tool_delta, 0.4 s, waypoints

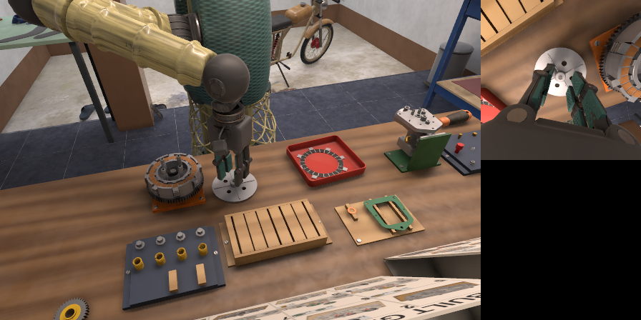R -36 477 518, 0 100 0, -86 0 51, 33. Base. Camera 529, -3 65 76, 100 4 0

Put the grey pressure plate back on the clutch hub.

R499499523500500499494 B500500500
